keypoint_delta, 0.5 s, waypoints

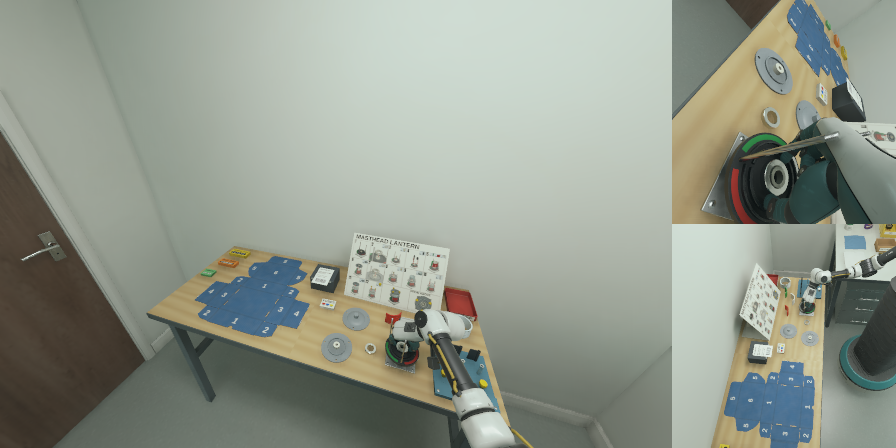R 229 734 504, 11 97 21, -90 0 43, 25, tips 15 19 124, 15 74 125, 6 44 66, -10 42 59, -22 41 53. Base. Head -12 27. Camera 1592, 0 45 89, 100 0 0

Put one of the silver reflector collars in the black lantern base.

R513448491505501494492501501t500496501i499504501m500500503r500500502l500499501 B500500500
